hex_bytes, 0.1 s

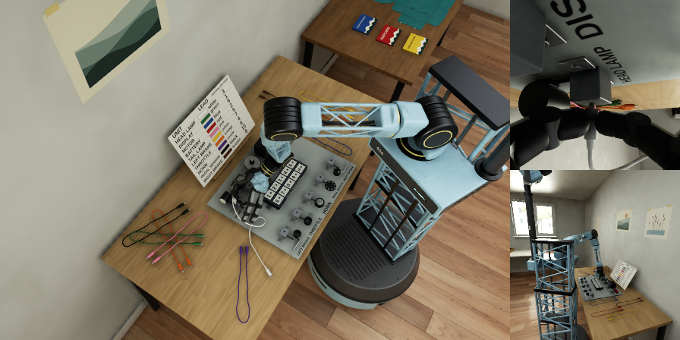R -70 1599 830, -65 59 -47, 54 -7 -84, 4, tips 0 -17 160, 30 98 175, 0 10 161, -30 98 175. Base. Camera 1657, 0 85 53, 100 0 0

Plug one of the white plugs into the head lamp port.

7CA8067EF8229457E2E718007C08198008287E080086281F80084D7C6800800800
